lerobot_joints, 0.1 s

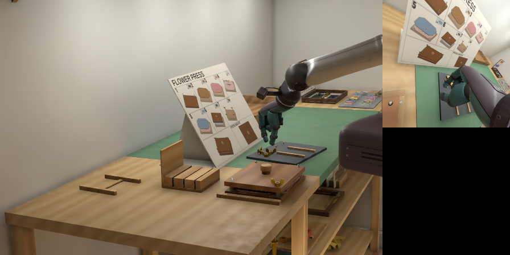R joints 68 84 71 95 -124 45 63, 618 -211 80, 7 -4 -100, 96 -28 8, 5, tips 15 32 124, 16 61 125, 6 43 75, -10 40 66, -21 39 59. Torso joints 790. Base. Camera -477 1111 505, 72 -66 -22, -68 -73 -4
{"j1.pos": 68.3, "j2.pos": 83.8, "j3.pos": 71.2, "j4.pos": 94.9, "j5.pos": -124.5, "j6.pos": 44.8, "j7.pos": 62.7, "grip.pos": 5, "thumb_x.pos": 15.1, "thumb_y.pos": 32.2, "thumb_z.pos": 124.4, "index_x.pos": 15.8, "index_y.pos": 61.3, "index_z.pos": 125.1, "middle_x.pos": 6.3, "middle_y.pos": 43.5, "middle_z.pos": 74.7, "ring_x.pos": -9.7, "ring_y.pos": 40.2, "ring_z.pos": 66.1, "little_x.pos": -21.3, "little_y.pos": 39.4, "little_z.pos": 59.5, "t1.pos": 790.0, "forward.pos": 0.0, "left.pos": 0.0, "turn_left.pos": 0.0}

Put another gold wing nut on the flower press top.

{"j1.pos": 62.7, "j2.pos": 87.1, "j3.pos": 71.0, "j4.pos": 84.6, "j5.pos": -129.6, "j6.pos": 54.1, "j7.pos": 77.2, "grip.pos": 5, "thumb_x.pos": 15.2, "thumb_y.pos": 32.1, "thumb_z.pos": 124.4, "index_x.pos": 15.7, "index_y.pos": 61.5, "index_z.pos": 125.1, "middle_x.pos": 6.3, "middle_y.pos": 43.4, "middle_z.pos": 74.2, "ring_x.pos": -9.7, "ring_y.pos": 40.2, "ring_z.pos": 66.2, "little_x.pos": -21.3, "little_y.pos": 39.5, "little_z.pos": 59.7, "t1.pos": 789.9, "forward.pos": 0.0, "left.pos": 0.0, "turn_left.pos": 0.0}
